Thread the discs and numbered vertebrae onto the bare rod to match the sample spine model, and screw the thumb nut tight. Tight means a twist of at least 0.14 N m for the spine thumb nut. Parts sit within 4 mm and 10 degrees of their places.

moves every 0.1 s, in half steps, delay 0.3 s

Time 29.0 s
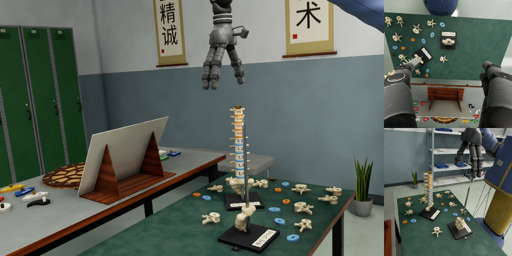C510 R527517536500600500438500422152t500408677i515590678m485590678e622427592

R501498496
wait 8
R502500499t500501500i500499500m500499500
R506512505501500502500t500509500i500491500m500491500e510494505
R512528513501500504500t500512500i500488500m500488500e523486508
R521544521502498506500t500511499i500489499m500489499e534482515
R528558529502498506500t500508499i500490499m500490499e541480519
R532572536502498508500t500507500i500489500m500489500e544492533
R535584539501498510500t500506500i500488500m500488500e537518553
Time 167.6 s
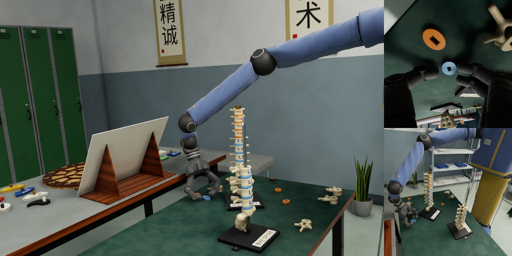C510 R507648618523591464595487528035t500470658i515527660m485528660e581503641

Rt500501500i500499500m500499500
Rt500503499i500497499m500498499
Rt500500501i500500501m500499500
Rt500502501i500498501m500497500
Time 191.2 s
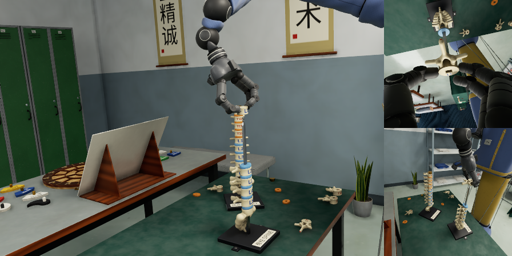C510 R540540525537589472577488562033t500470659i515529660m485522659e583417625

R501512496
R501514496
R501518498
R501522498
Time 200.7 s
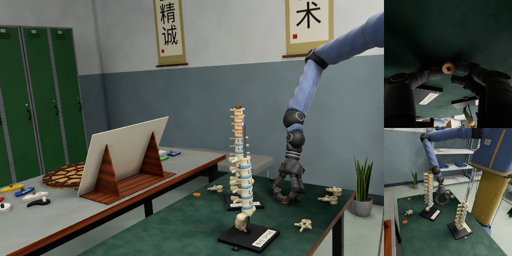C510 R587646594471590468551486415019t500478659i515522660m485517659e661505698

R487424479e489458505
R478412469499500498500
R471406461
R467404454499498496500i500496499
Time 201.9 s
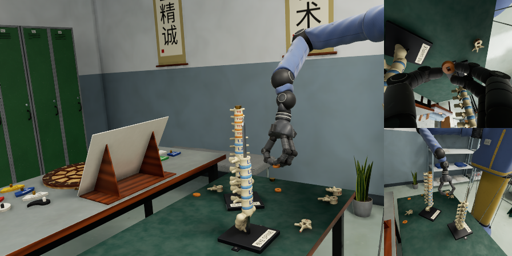C510 R573597576473590467551484416019t500478659i515522661m485516659e640477695

R472398456499500498500e463430476
R472400456e465430473
R469402455e466434471
R469402453e467434468
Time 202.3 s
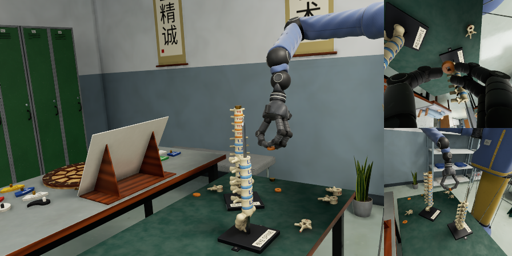C510 R567577567474590466552484416018t500478659i515522661m485515659e630462689

R468404451502498499500e467432466
R465406448m500501500e465432461
R461412441501500502500t500502499i500496499e461438455
R455422434501500502500e455444449
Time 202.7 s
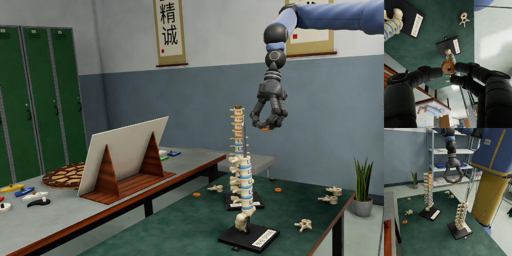C510 R561557559474591467551484416018t500478659i515522661m485515659e621446682

R450432425e447452443
R444452419i500496498e436470434
R441470416501500502500e431482431
R448496426e438498440
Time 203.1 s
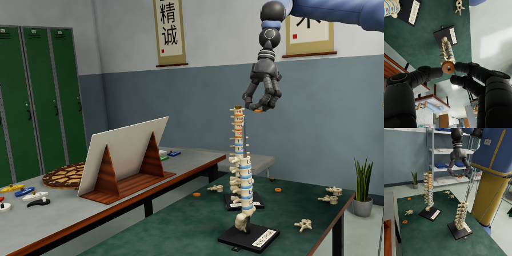C510 R552540546474591467552485416019t500478659i515522661m485516659e611433670

R458510440
R473522460
R484522476
R495516489t500503498
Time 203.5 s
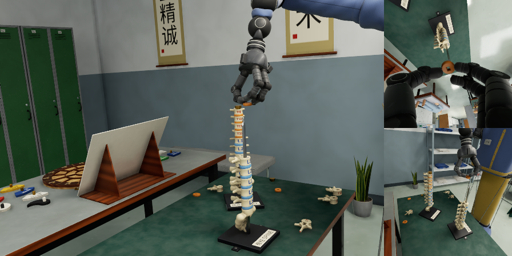C510 R540536531474591468552485416019t500478659i515521661m485516659e597431656

R500510494
hold
Rt500502499
hold
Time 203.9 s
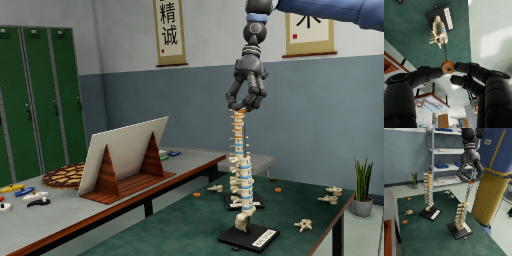C510 R537540526473591467552485416019t500478659i515522661m485516659e594434653

hold
hold
hold
R501500498
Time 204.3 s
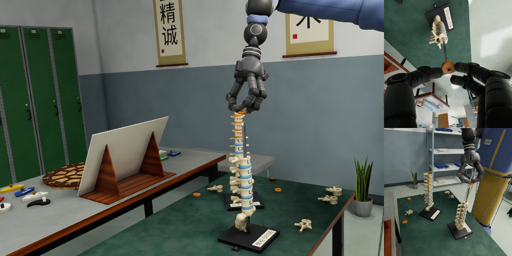C510 R537540526473591467552485416019t500478659i515522661m485516659e594434653

hold
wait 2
R501504498502498499500
R501510498502496499500
R501512498
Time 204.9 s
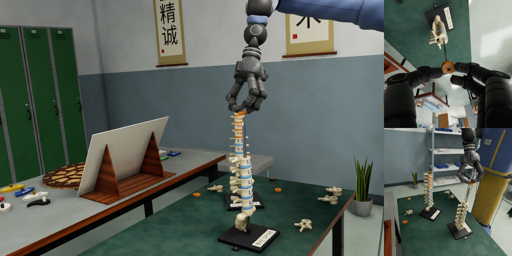C510 R537541526473591467552485416019t500478659i515522661m485516659e594434653

R501510498
R501508498
R501510498
R501514498
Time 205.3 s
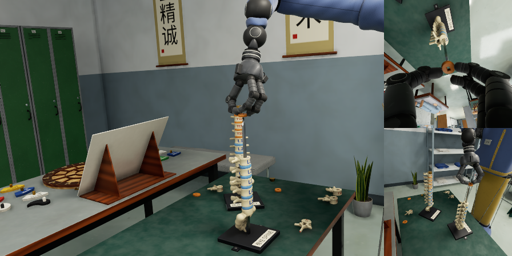C510 R537543526474591467554485417019t500478659i515522661m485516659e593436653

R501520496
R501524496e496514499
R501528498
R501530498
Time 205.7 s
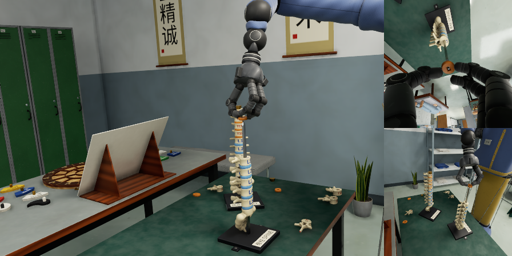C510 R537546526474591468553486417019t500478659i515522661m485516659e592438653

R501538498
R501546498
R501556498
R499566498e490548503
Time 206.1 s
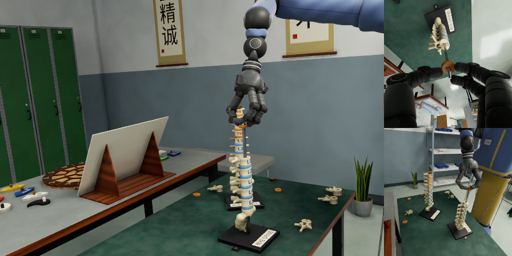C510 R537553526474591467554485417019t500478659i515522661m485516659e590442653

R501570498
R501562498
R501550498
R502534499
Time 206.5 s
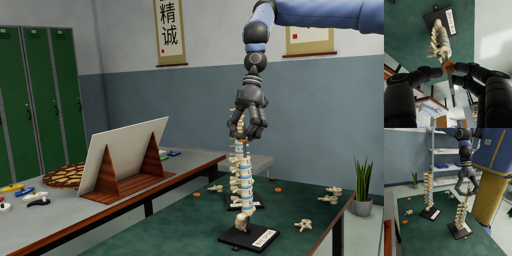C510 R537567526474591467554485417019t500478659i515522660m485516659e588452652

R502522499
R501512498
R501506498
hold
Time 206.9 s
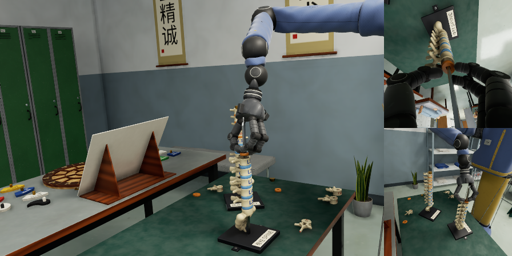C510 R537575526474591467553485417019t500478659i515522661m485516659e587459652

hold
hold
R499500498t500501500i500498499
Rt500500501i500499500
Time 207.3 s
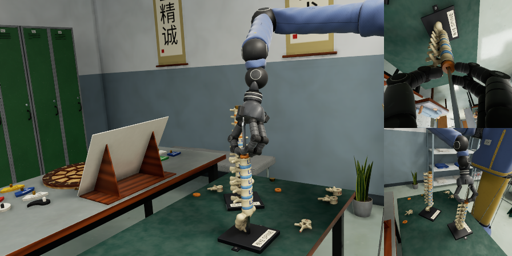C510 R537576526474591467553485417018t500478659i515522661m485516659e586459652

Rt500498500i500501500m500502500
R501496498t500496500i500503500m500503500
R502490499t500495500i500504500m500505500
R504484501t500492500i500508500m500511500
R509472503t500490500i500509500m500514501e511476509
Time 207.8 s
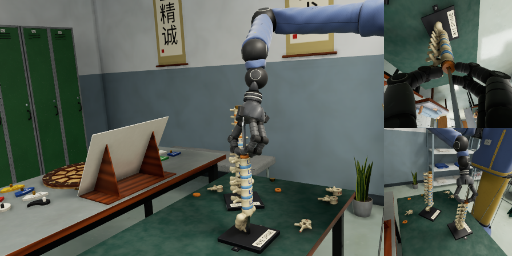C510 R537576526474591467553485417020t500477659i515523661m485517659e586460652

R515464508502498499500
R534472523500492500500
R558490539500484500500t500499500
R579508553498478499500
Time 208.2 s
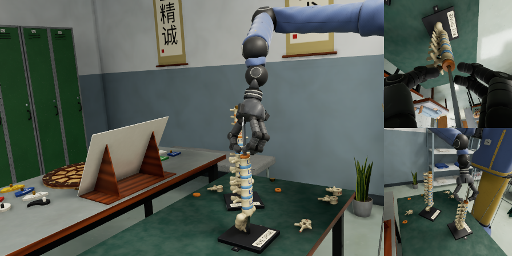C510 R538572528474591467554485417040t500468659i515531661m485529660e588455654

R589518558497472497500e577518579
R593526557496470495500
R590528556496468495500
R590532556494466495500
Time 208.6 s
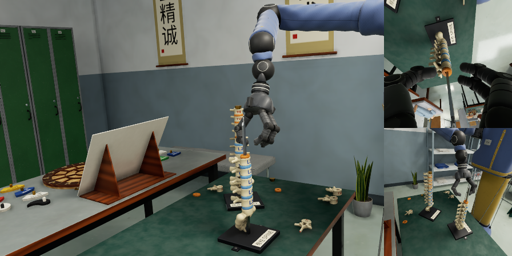C510 R551571537478591464563485424045t500465659i515533661m485532660e601456668

R592534555494464494500e587528565
R590536556494464494500e585526560
R590536554494464495500e580524551
R590538554493464496500e581524546
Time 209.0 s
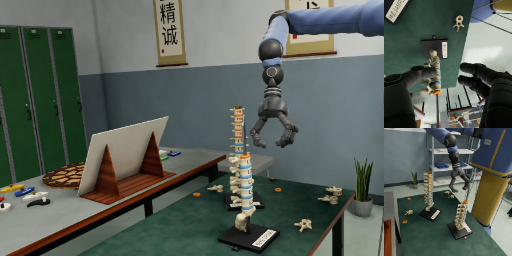C510 R570577549490590457579481441045t500465659i515533661m485532660e618462682

R589540552493464498500
R589544552496464499500
R587544553496466501500
R585548551496466501500e563520529
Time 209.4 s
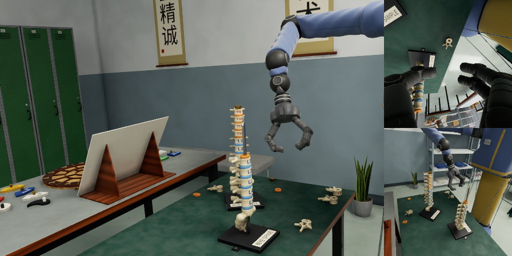C510 R589586561504588452591477465045t500465659i515533661m485532660e634467692

R585554551497468503500e564524524
R579558551499468504500
R575564552500470506500e572554522
R571564554500470506500e575558521
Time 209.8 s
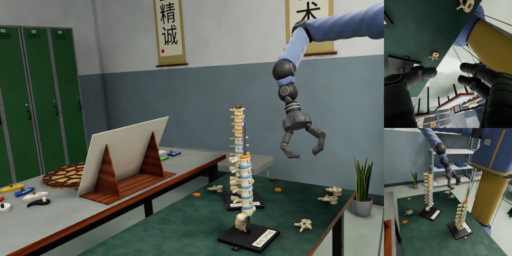C510 R607595573514586451597478489045t500465659i515533661m485532660e648472698

R574564557500472506500e581560517
R572564557502474508500e576544514
R573564555504478507500
R571564555504486505500
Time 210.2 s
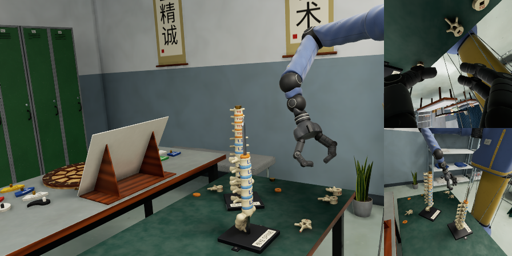C510 R623609585520586453598483511045t500465659i515533661m485532660e663483702

R569564554504492505500
R560558546e583530506
R549550535e572532503
R532540524
